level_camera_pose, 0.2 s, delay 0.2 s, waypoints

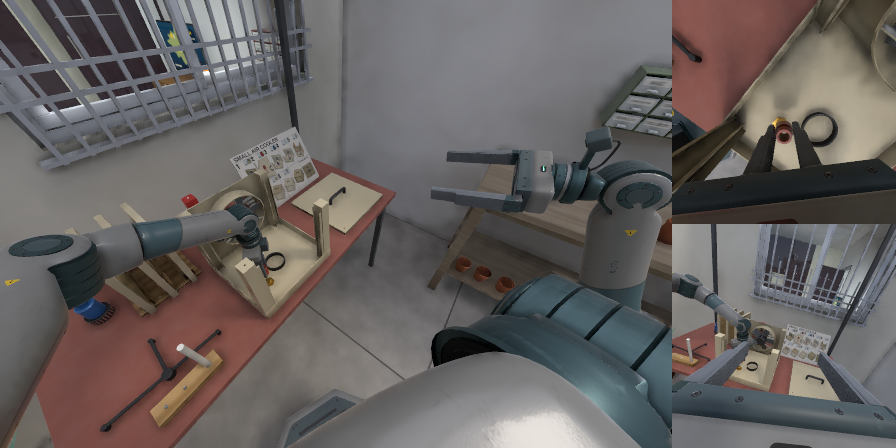R 233 268 408, -84 23 50, 49 -9 87, 128. L -262 698 440, 0 100 0, -22 0 98, 31. Base. Camera 774, 0 72 69, 100 0 0
R558567352416523550549491587128 L435675360500600500478500598031 B500500500

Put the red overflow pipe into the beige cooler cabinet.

L437679358500600500477500597020 B500500499
